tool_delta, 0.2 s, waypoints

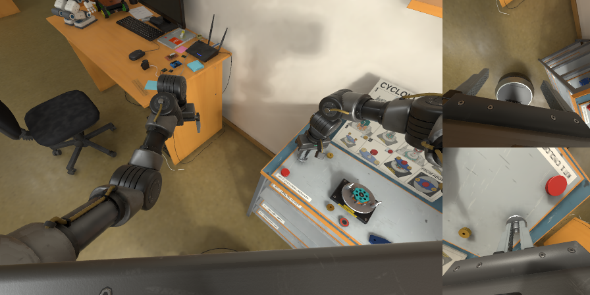R 347 722 441, 0 100 0, -99 0 -12, 14. L -150 620 494, 0 100 0, 100 0 5, 110. Base. Camera 768, 0 83 55, 100 0 0

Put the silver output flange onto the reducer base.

R502499489500500500486 L500500500
